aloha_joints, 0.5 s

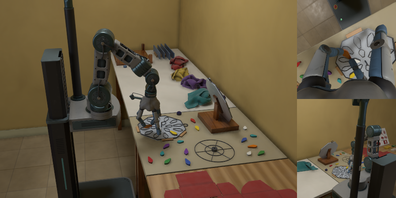R joints 89 -80 0 137 -2 47 -26, 301 -196 66, -7 3 -100, 95 32 -5, 29, tips 0 -24 156, 109 0 151, 0 24 156, -108 0 151. Torso joints 576. Base. Camera 22 -1645 884, 17 89 -42, 98 -19 0
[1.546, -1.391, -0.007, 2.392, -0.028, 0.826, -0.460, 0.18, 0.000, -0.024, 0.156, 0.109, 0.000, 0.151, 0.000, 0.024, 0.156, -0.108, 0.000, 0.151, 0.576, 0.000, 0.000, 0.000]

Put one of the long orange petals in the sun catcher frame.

[1.483, -1.627, 0.091, 2.382, -0.120, 0.774, 0.640, 0.09, 0.000, -0.020, 0.155, 0.109, 0.000, 0.150, 0.000, 0.017, 0.153, -0.109, 0.000, 0.150, 0.577, 0.000, 0.000, 0.000]
